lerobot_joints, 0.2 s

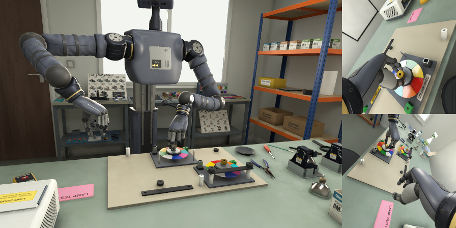R joints 51 88 -71 106 120 -52 -70, 401 -375 188, 0 0 -100, 34 94 0, 14, tips 15 27 124, 15 68 125, 6 44 74, -10 40 66, -21 39 60. L joints 23 21 -64 115 17 -70 23, 369 -44 76, -1 0 -100, -67 75 0, 21, tips 16 -29 124, 24 -65 125, 6 -66 125, -10 -40 64, -21 -39 57. Torso joints 778. Base. Camera 1148 -489 444, -85 47 -24, 47 88 3
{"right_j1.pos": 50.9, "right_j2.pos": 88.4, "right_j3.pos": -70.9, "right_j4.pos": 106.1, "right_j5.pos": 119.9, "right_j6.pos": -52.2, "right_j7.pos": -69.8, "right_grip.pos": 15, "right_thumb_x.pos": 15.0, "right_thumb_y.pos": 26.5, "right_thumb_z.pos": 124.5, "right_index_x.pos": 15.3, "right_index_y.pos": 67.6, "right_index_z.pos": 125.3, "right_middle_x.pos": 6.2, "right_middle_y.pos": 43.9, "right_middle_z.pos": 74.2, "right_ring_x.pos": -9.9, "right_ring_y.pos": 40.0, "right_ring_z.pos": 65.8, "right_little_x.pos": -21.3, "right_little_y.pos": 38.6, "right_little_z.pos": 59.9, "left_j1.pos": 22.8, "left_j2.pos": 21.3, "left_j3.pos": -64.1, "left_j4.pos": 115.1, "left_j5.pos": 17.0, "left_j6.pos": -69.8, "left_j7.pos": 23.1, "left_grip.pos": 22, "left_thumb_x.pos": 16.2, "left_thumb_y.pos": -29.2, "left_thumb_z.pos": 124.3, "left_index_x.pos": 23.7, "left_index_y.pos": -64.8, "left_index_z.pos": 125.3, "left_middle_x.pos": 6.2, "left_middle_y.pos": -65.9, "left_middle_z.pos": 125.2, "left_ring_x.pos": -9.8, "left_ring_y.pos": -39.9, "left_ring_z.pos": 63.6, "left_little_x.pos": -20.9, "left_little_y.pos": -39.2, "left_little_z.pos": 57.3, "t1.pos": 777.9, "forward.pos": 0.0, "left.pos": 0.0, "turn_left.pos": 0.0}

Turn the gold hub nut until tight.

{"right_j1.pos": 51.0, "right_j2.pos": 88.2, "right_j3.pos": -70.9, "right_j4.pos": 106.1, "right_j5.pos": 119.7, "right_j6.pos": -52.2, "right_j7.pos": -69.5, "right_grip.pos": 14, "right_thumb_x.pos": 15.1, "right_thumb_y.pos": 27.2, "right_thumb_z.pos": 124.6, "right_index_x.pos": 14.9, "right_index_y.pos": 67.7, "right_index_z.pos": 125.4, "right_middle_x.pos": 6.0, "right_middle_y.pos": 43.2, "right_middle_z.pos": 73.7, "right_ring_x.pos": -9.9, "right_ring_y.pos": 40.1, "right_ring_z.pos": 65.9, "right_little_x.pos": -21.1, "right_little_y.pos": 38.6, "right_little_z.pos": 60.0, "left_j1.pos": 16.4, "left_j2.pos": 15.9, "left_j3.pos": -62.4, "left_j4.pos": 115.8, "left_j5.pos": 0.1, "left_j6.pos": -78.7, "left_j7.pos": 38.0, "left_grip.pos": 5, "left_thumb_x.pos": 14.6, "left_thumb_y.pos": -32.3, "left_thumb_z.pos": 124.1, "left_index_x.pos": 23.5, "left_index_y.pos": -64.0, "left_index_z.pos": 125.1, "left_middle_x.pos": 6.7, "left_middle_y.pos": -62.9, "left_middle_z.pos": 124.5, "left_ring_x.pos": -10.4, "left_ring_y.pos": -40.6, "left_ring_z.pos": 65.9, "left_little_x.pos": -20.8, "left_little_y.pos": -39.3, "left_little_z.pos": 59.3, "t1.pos": 778.0, "forward.pos": 0.0, "left.pos": 0.0, "turn_left.pos": 0.0}
